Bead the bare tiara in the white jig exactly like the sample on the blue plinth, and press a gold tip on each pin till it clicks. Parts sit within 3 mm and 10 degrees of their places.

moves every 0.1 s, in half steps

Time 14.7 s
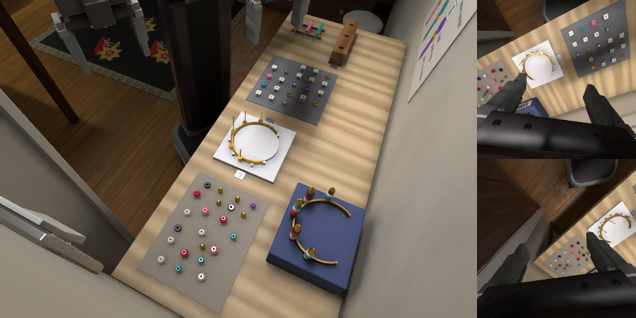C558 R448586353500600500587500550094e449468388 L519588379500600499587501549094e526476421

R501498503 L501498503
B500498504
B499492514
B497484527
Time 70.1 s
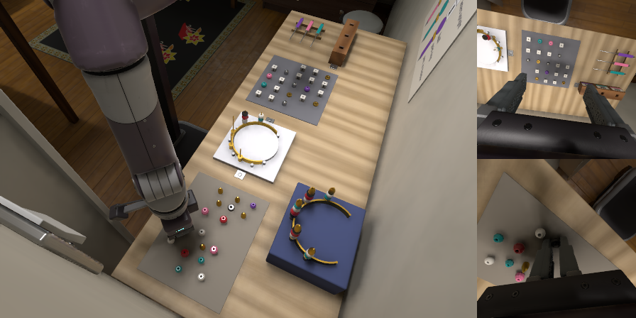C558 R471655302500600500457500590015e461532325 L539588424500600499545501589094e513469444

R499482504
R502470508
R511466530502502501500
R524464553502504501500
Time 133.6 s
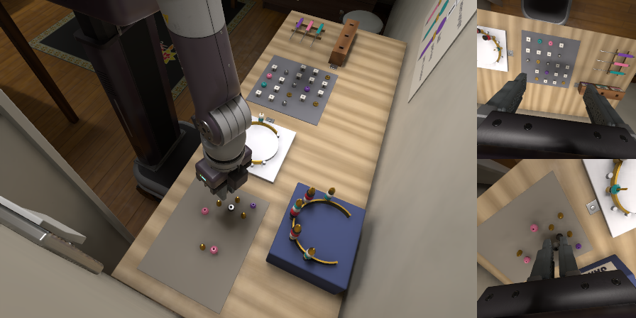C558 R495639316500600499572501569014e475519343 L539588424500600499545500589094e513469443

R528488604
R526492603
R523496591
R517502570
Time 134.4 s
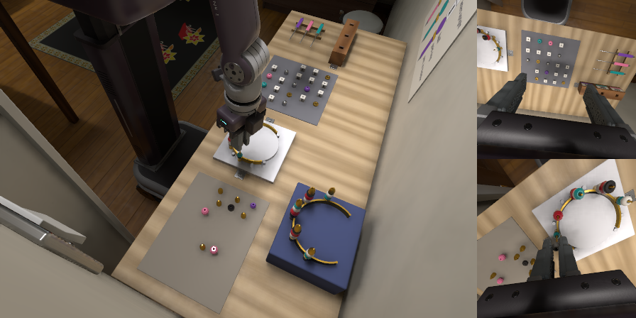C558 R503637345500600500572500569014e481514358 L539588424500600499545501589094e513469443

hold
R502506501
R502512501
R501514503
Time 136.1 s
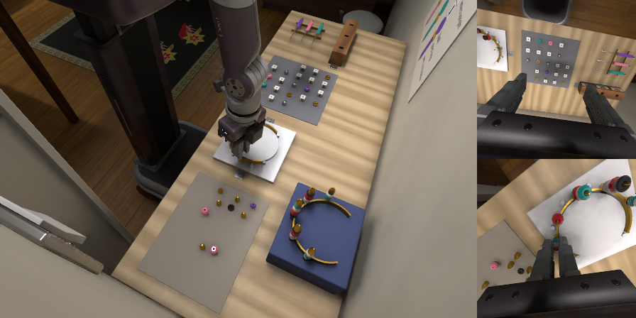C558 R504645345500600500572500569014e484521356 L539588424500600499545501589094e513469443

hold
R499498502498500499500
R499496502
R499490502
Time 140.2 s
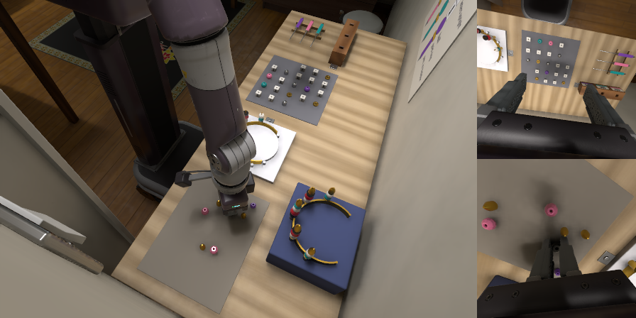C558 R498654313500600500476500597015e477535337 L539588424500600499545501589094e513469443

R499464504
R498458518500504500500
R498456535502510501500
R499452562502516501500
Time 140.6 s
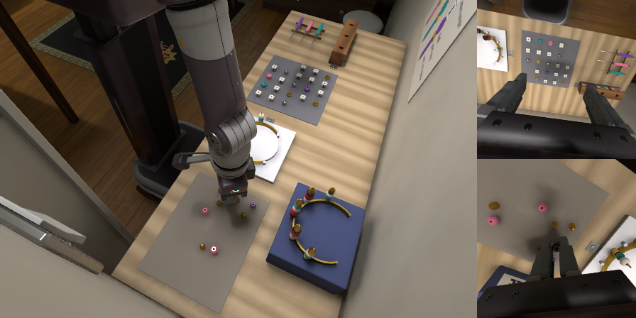C558 R498645318500600499481501598015e477526340 L539588424500600499545500589094e513469443

R500450585500520500500
R499452597501522498500
R499456601503524499500
R497466603503524499500
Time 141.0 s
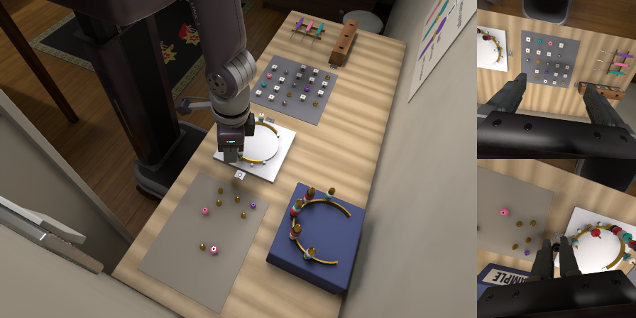C558 R498635339500600499499501600015e477514353 L539588424500600499545501589094e513469443

R497478600502522501500
R498494581503518502500
R499504558504512501500
R498506530503506499500
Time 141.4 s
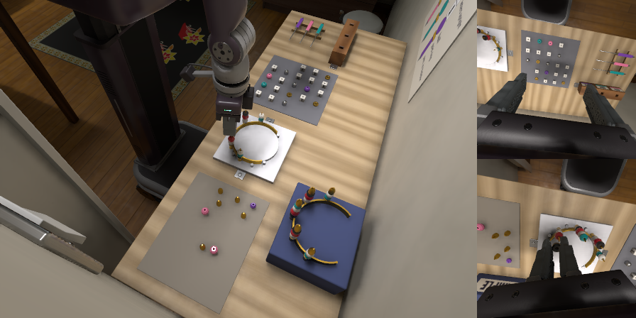C558 R497634353499600500510501600015e479510363 L539588424500600499545501589094e513469443

Re504500501
hold
hold
hold
hold
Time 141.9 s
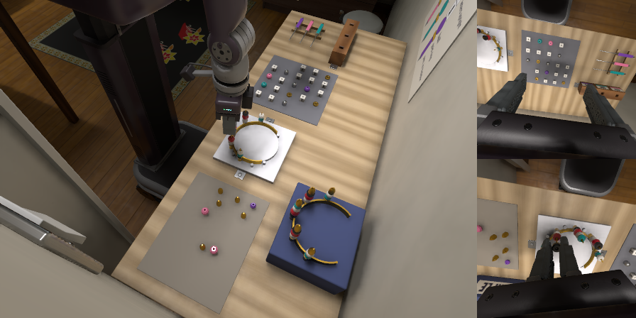C558 R497634355499600500510500599015e480510363 L539588424500600499545501589094e514469443

R499506502
R500512500
R500512500
R500508500
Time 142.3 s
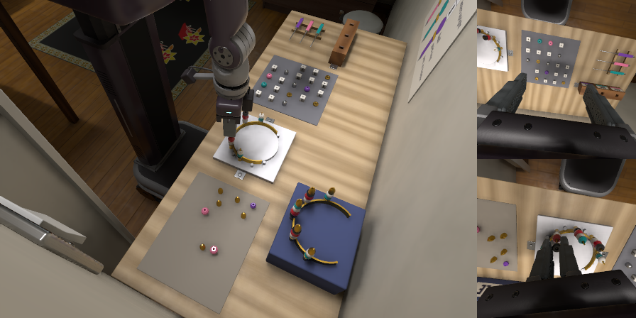C558 R497636354499600500510500599015e481512362 L539588424500600499545501589094e514469443

R499508502
R499508502
R499506502
R499504502
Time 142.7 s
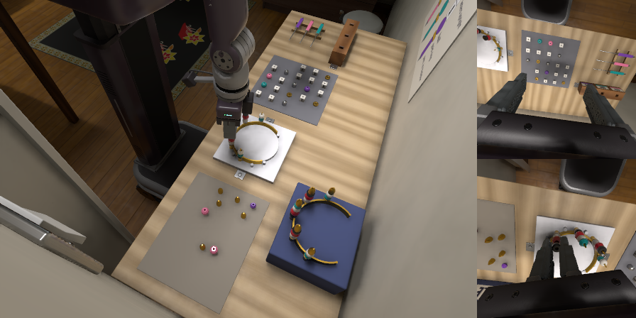C558 R497639355499600500510500599015e481514362 L539588424500600499545501589094e513469443

R499502502
hold
hold
R499508502
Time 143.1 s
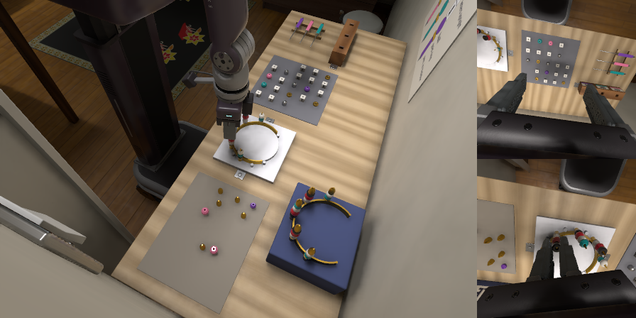C558 R497639355499600500510500599015e481514362 L539588424500600499545501589094e514469443

R497516501500500500510
R499510502500500500508
R499502502
hold
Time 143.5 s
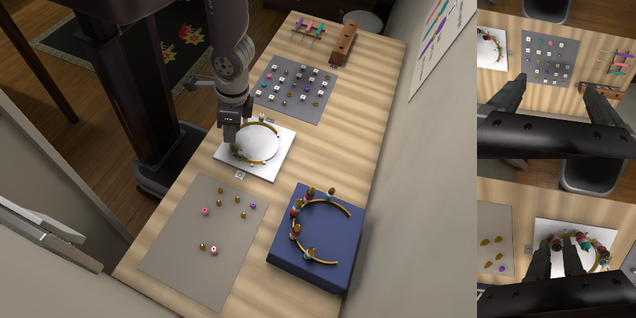C558 R497641355499600500510500599023e482516362 L539588424500600499545501589094e514469443

R497494501
R500478500
R500462500
R499460494
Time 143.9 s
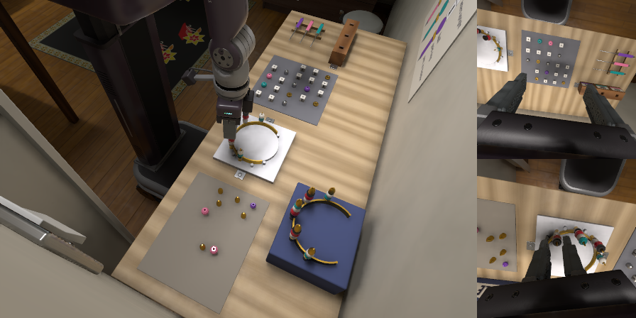C558 R498636354500600500510500599023e481512362 L539588424500600499545501589094e514469443

R500468483
R503488456500500500500
R507506427
R510522407
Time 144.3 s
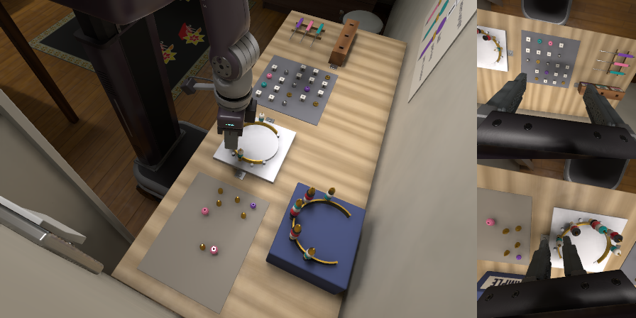C558 R499635343500600501510499599023e479511357 L539588424500600499545501589094e514469443

R513530400
R510540400
R508544411
R506542434
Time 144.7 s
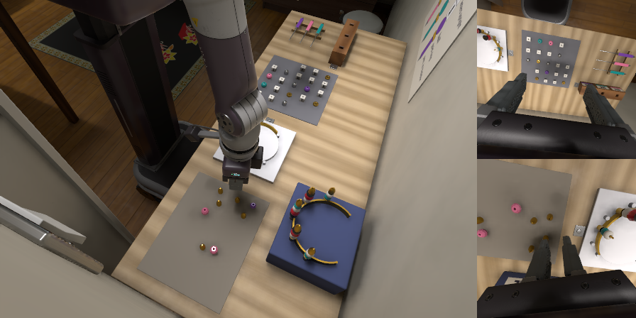C558 R502644322499600501510499599023e480522344 L539588424500600499545501589094e513469443

R505534457
R502518480
R499504494
hold
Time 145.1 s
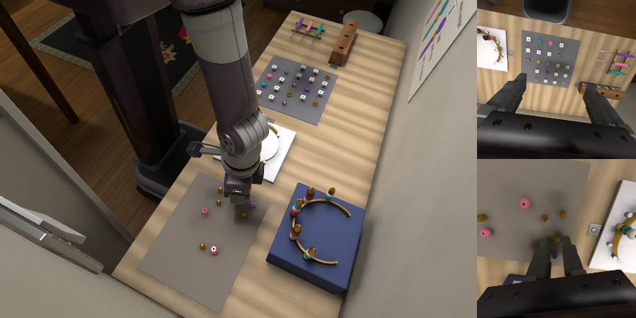C558 R502648318499600500510500599023e480528340 L539588424500600499545501589094e513469443

hold
R499512502
R499524502
R499528502
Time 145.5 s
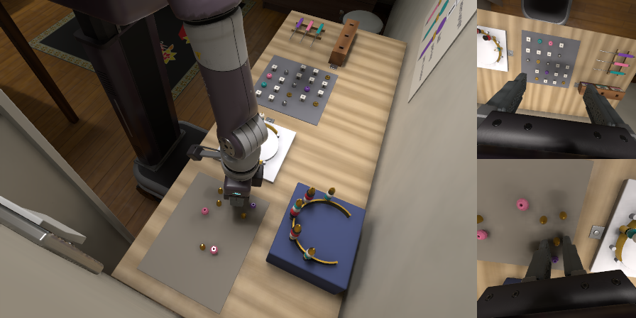C558 R502651318499600500510500599023e481530340 L539588424500600499545501589094e513469443

R499524502
R498518503
R499508502
R499502502
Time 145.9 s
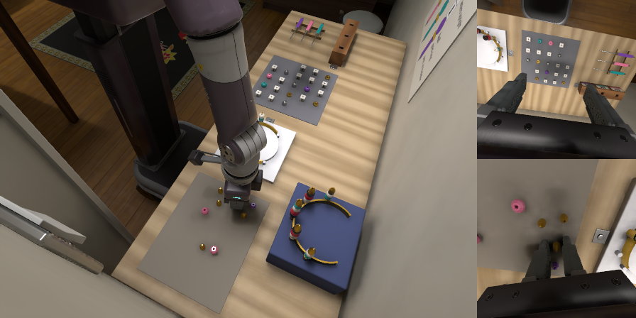C558 R502655318500600500510500599023e481534339 L539588424500600499545501589094e513469443

hold
hold
R499498502500500500477
hold
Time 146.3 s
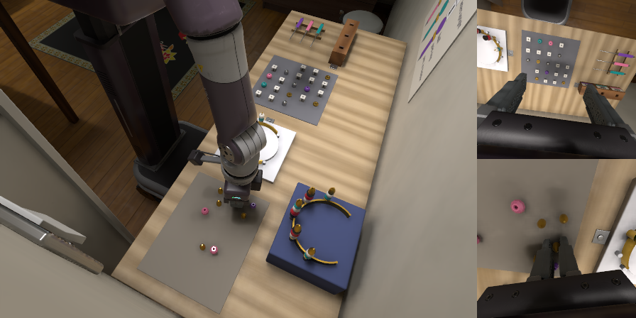C558 R502655318499600500510500599011e481534339 L539588424500600499545501589094e513469443

hold
hold
R501494503
R501480503
R500464510
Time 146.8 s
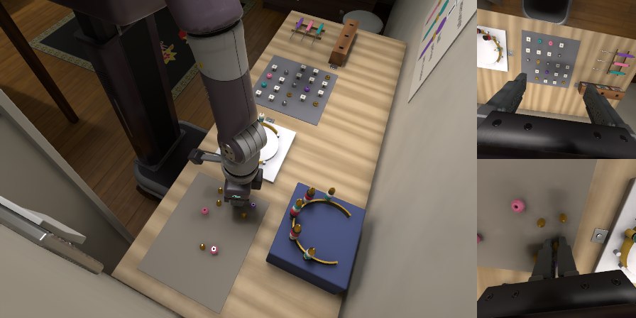C558 R502654318499600500510500599011e481533339 L539588424500600499545501589094e513469443

R508450535
R517444560
R522444581500500500500
R525448595
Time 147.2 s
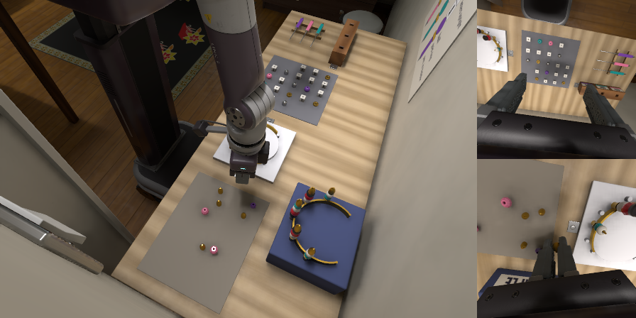C558 R505644327500600499510501599011e483521348 L539588424500600499545500589094e513469443

R526456600
R527464601
R526472603
R527480606
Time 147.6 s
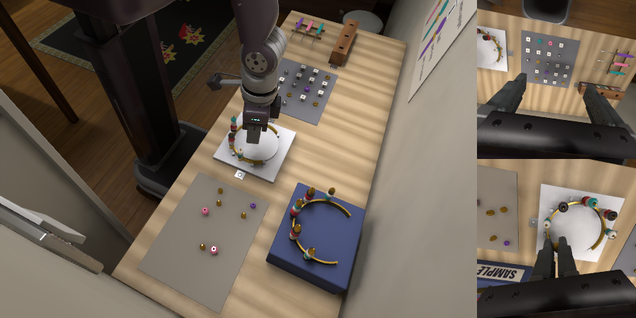C558 R511635348500600499511501599011e486512362 L539588424500600499545501589094e513469443

R528492604e516498565
R529506600e517510560
R522518578e514520546 Le497502501
R513522552
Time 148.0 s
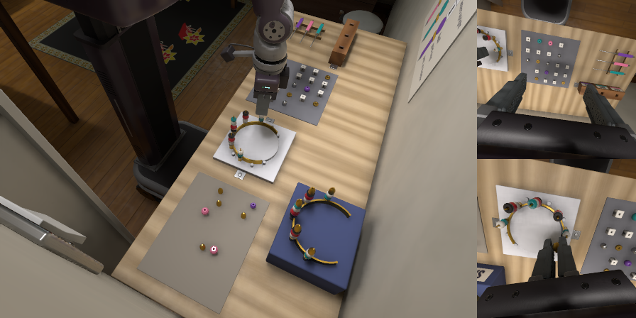C558 R516635369499600499511501599011e490514375 L539588424500600499545501589094e513469444

R505514525
hold
R499500502
hold
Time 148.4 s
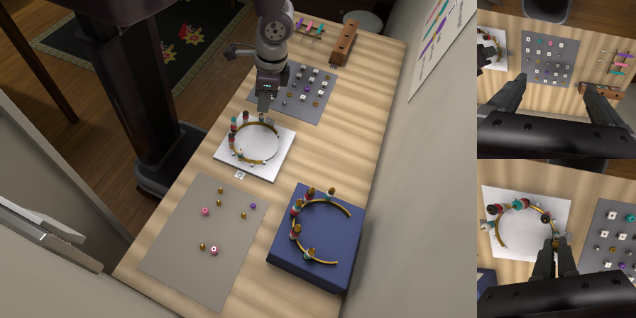C558 R518637374500600500511500599011e491515377 L539588424500600499545501589094e513469444

R499500502
R499506502
R497512501
R497512501
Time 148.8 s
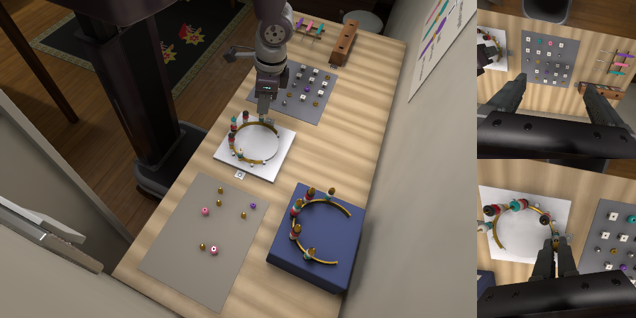C558 R518639374500600500511500599011e491517377 L539588424500600499545501589094e513469444

R499510502
R499508502
R497506501
R497508501
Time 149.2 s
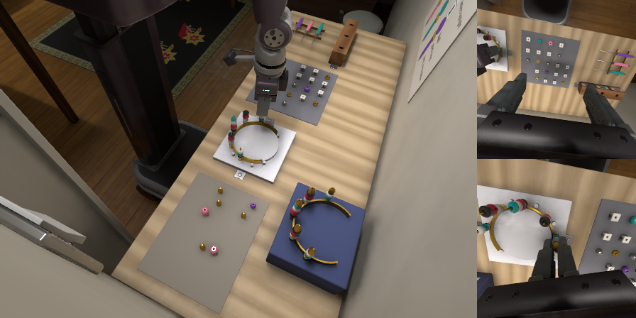C558 R518641374500600500511500599011e492518377 L539588424500600499545501589094e513469444

R499510502
R499510502
R499512502
R497514501
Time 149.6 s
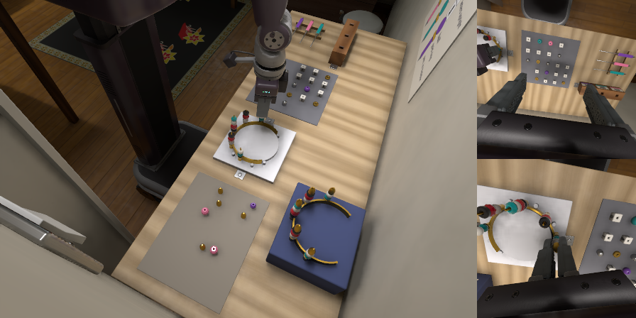C558 R518642374500600500511500599011e492520377 L539588424500600499545501589094e513469444

R499514502
hold
hold
hold
R497504501
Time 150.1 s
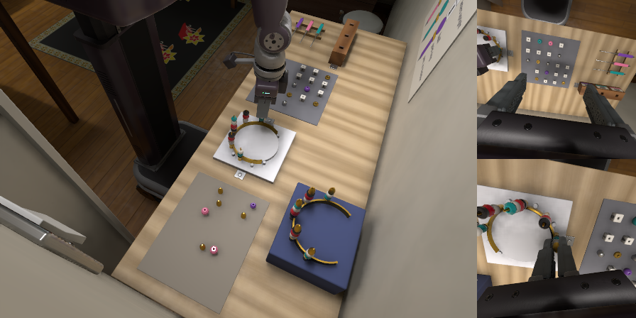C558 R518643374500600500511500599011e493520377 L539588424500600499545501589094e513469444

R497500501500500500510
R499498502500500500508
R499498502
hold
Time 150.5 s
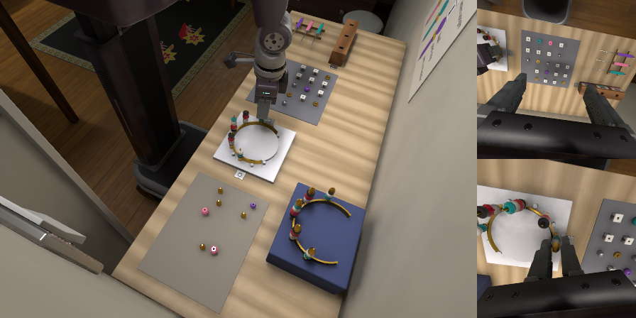C558 R518643374500600500511500599019e492520377 L539588424500600499545501589094e513469444

R497494501
R497480501
R498466499
R497462498
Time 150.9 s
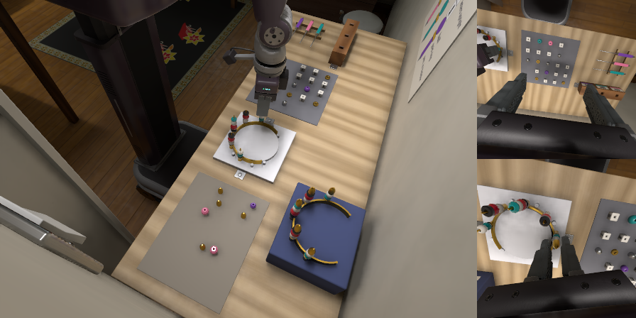C558 R518640374500600500511500599019e491517377 L539588424500600499545501589094e513469444

R494468491500502500500
R485482468500504500500
R475494444500504500500
R467502424500504500500
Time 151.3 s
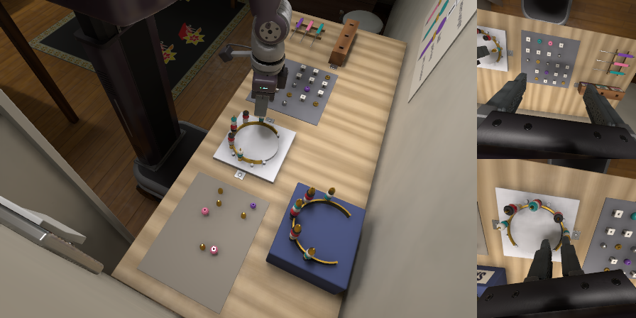C558 R515634368500600500512500599019e488512373 L539588424500600499545501589094e513469444

R461506412499506502500
R460510407499506502500
R460510407500504500503
R460512407498504499500
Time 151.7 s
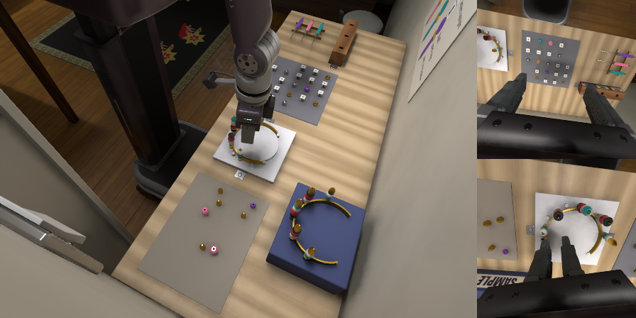C558 R508636350500600501516499599020e484514359 L539588424500600499545501589094e513469444

R459512404497504501500
R459514404497504501500
R461514405497506501500
R460514407e469528450 Le502500497
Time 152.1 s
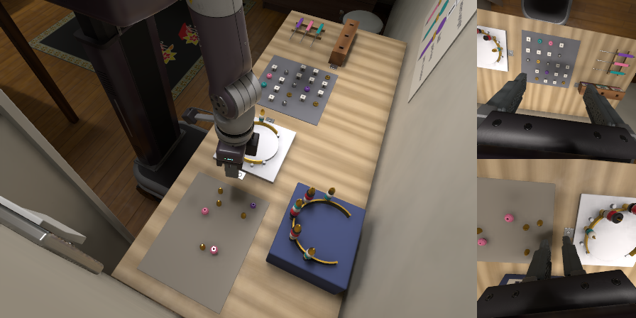C558 R499640327501600501519499598022e478518345 L539588424500600499545501589094e513469444

R460516407496504502500
R459518408497506501500
R460518410499506502500
R460518410
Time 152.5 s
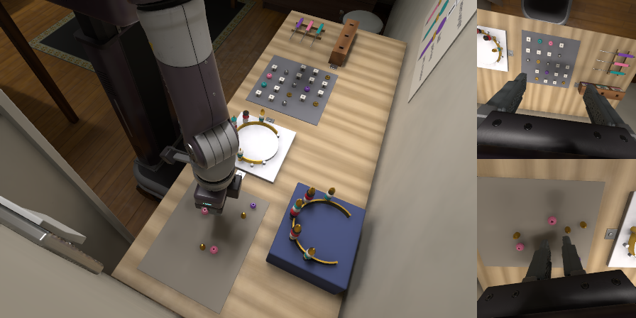C558 R491644307500600501523499597022e471525334 L539588424500600499545501589094e513469444

R462518413497504501500
R470516431
R480512455497502501500
R489506478497502501500
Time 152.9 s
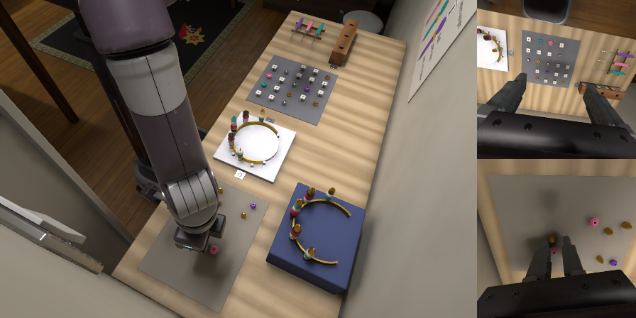C558 R484648292500600501525499597022e467531326 L539588423500600499545501589094e513469444

hold
hold
hold
R500510500
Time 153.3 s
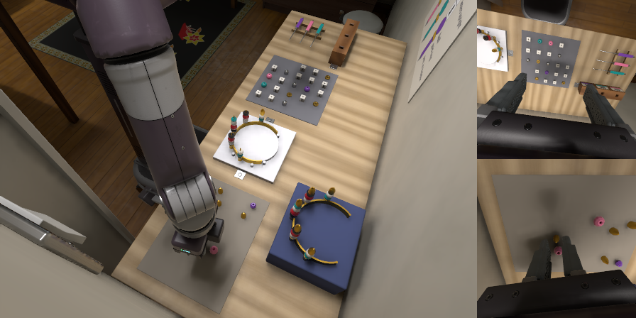C558 R484648291500600500525500597022e466532325 L539588424500600499545501589094e513469444

R500524500
R501528503
R501524503
R499516502
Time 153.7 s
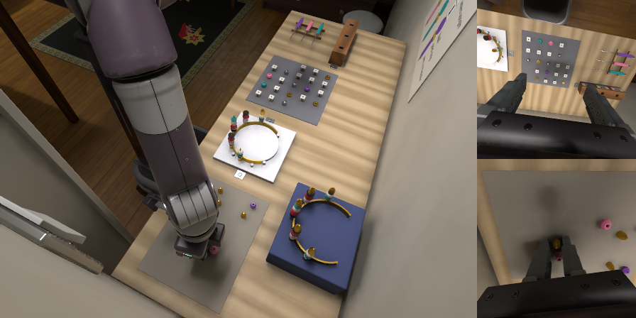C558 R484654291500600500525500597022e467537325 L539588423500600499545501589094e513469443

R498508503
hold
hold
R499498502500500500478
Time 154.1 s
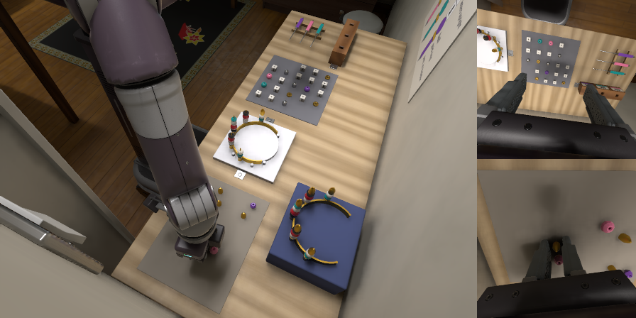C558 R484655291500600500525500597022e467538324 L539588424500600499545501589094e513469443

hold
hold
hold
R501496503
R501484503
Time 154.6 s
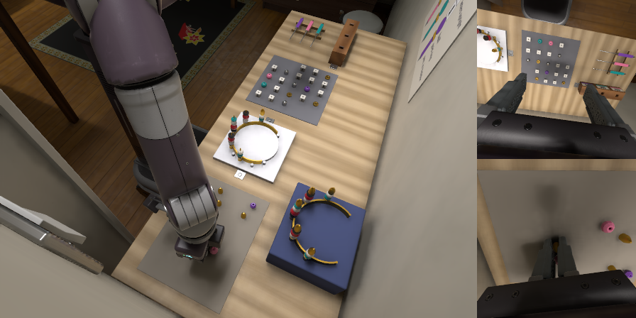C558 R484655291500600500525500597011e467538324 L539588424500600499545501589094e513469443

R503472507
R506466526
R512464550
R519462571
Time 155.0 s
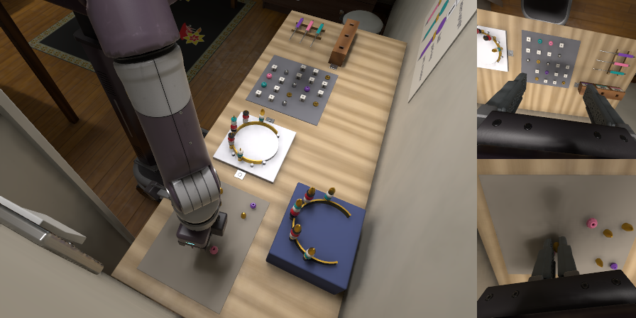C558 R485649295500600500526500597011e468531328 L539588423500600499545500589094e513469443

R523460586
R526460593
R525462595e517456560
R525464597e517458560 Le502498501
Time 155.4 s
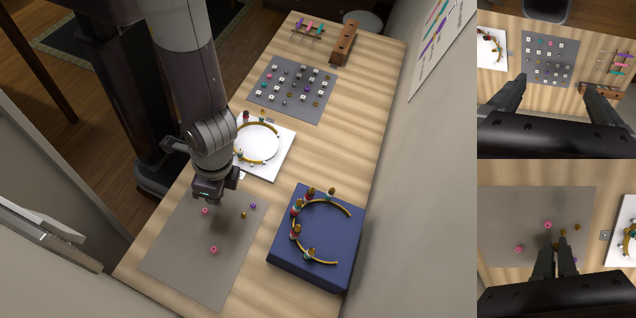C558 R491640315500600499525501597011e472519339 L539588424500600499545500589094e513469443

R526466596
R525468597
R526470600
R526474600
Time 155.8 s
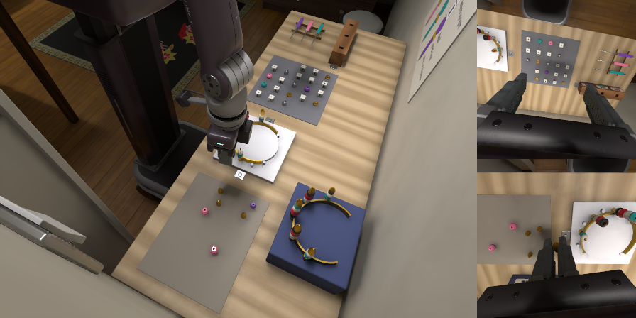C558 R497633336500600499526501597011e477511352 L539588424500600499545500589094e513469443

R527478599
R527482599
R527488601
R527500599
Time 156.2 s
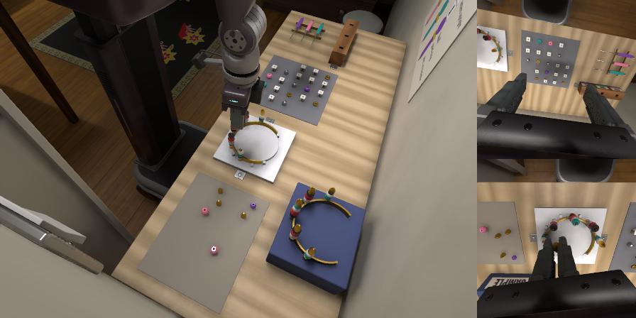C558 R502630355500600499526501597011e481506366 L539588424500600499545500589094e513469443

R524512592e516512557 Le500500500
R518522568
R511526541
R504516519
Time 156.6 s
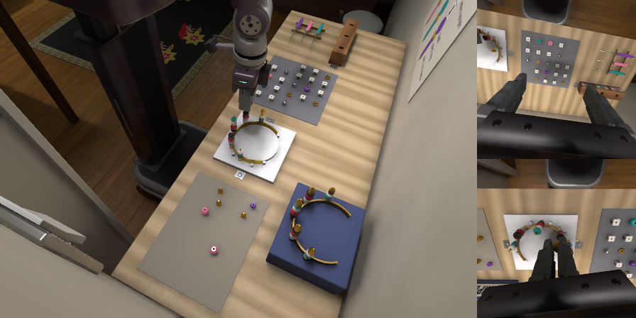C558 R507634372500600500526500597011e485510375 L539588424500600499545501589094e513469443

R498506506500500500500
hold
hold
R499504502
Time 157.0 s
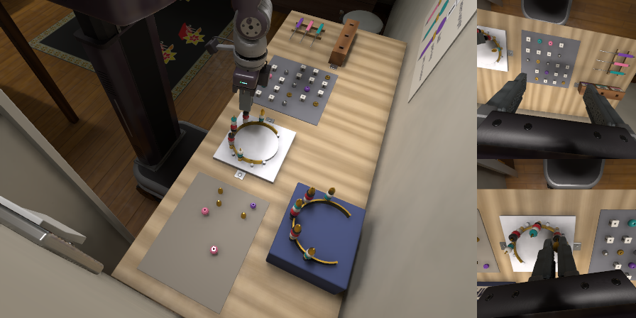C558 R507635373500600500526500597011e485511376 L539588424500600499545501589094e513469443

R501510503
R501512503
R499510502
R497508501
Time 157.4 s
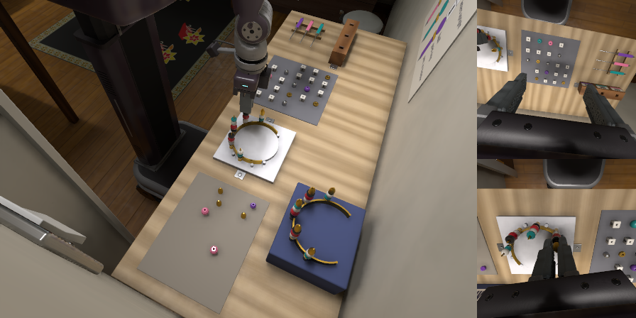C558 R507637373499600500526500597011e486513376 L539588424500600499545501589094e513469443

R497506501
R499508502
R499510502
R499512502
